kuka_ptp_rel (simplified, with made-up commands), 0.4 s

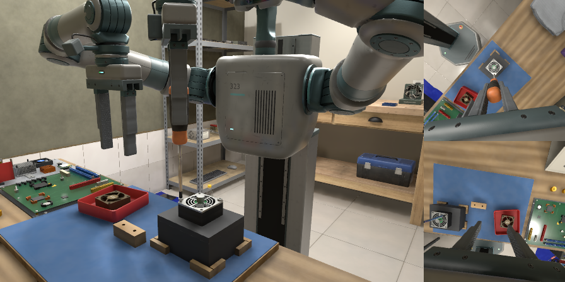R joints 109 31 -89 110 -72 94 -95, 531 -111 184, 0 0 -100, -10 -99 0, 74. L joints 108 23 -77 99 109 -107 -145, 545 68 264, 0 0 -100, 71 70 0, 29. Torso joints 572. Base. Camera 941 402 340, -81 -54 -23, -56 83 0

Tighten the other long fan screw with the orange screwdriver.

R: PTP_REL {A1 0.04, A2 0.03, A3 0.02, A4 0.16, A5 0.01, A6 -0.02, A7 0.12}
L: PTP_REL {A1 3.54, A2 0.31, A3 -3.63, A4 -0.54, A5 2.27, A6 2.37, A7 10.77}
L: GRIP(0.0)
